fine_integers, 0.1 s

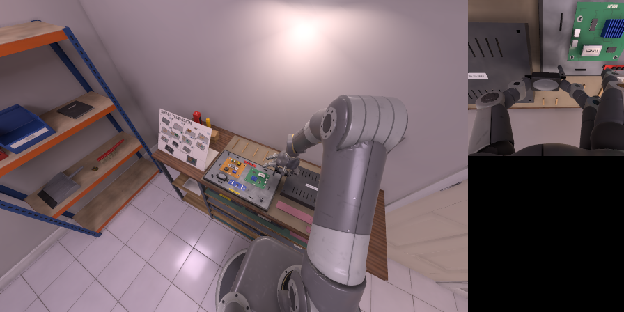R 583 172 968, 15 2 -99, 6 100 3, 54, tips 0 -40 176, 30 108 169, 0 37 178, -30 108 170. Base. Head 28 52. Camera 7 192 1743, 54 29 -79, 47 -88 0
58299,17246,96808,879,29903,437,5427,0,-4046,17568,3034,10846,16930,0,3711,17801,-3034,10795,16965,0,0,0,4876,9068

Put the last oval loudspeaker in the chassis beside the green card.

53246,20100,96783,720,30006,402,3919,0,-3680,17504,3034,10856,16933,0,3186,17685,-3034,10784,16973,-3,1,0,4853,9066
